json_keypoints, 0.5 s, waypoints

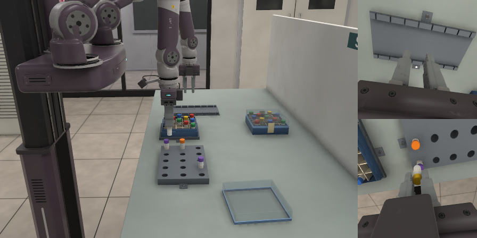R 302 -48 119, 0 -1 -100, -1 -100 1, 16. L 387 396 106, -1 0 -100, 100 -1 -1, 26. Base. Camera 330 -1056 510, 0 94 -35, 100 -1 -1
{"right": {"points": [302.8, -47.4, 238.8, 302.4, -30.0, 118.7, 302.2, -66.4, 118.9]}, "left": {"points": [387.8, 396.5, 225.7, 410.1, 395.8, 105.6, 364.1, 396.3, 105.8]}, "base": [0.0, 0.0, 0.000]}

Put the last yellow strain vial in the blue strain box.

{"right": {"points": [310.8, 82.9, 234.4, 310.6, 93.4, 114.4, 310.5, 73.0, 114.3]}, "left": {"points": [387.8, 396.6, 225.6, 410.1, 395.7, 105.4, 364.2, 396.2, 105.7]}, "base": [-0.1, 0.0, 0.000]}
